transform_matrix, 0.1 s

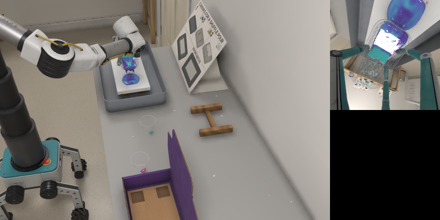R 558 63 138, -2 60 -80, -100 -4 0, 75, tips 0 -55 200, 31 23 200, -31 23 199. Base. Camera 491 -1323 1044, 14 73 -67, 98 -19 0
matrix: 0.037 -0.999 -0.023 0.558 -0.801 -0.044 0.598 0.063 -0.598 -0.004 -0.801 0.138; gripper: 0.075; thumb: 0.000 -0.055 0.200; index: 0.031 0.023 0.200; middle: -0.031 0.023 0.199
base: 0.000 0.000 0.000

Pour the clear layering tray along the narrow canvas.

matrix: 0.035 -0.999 -0.025 0.556 -0.786 -0.043 0.617 0.077 -0.617 -0.002 -0.787 0.139; gripper: 0.060; thumb: 0.000 -0.048 0.200; index: 0.031 0.018 0.199; middle: -0.032 0.019 0.199
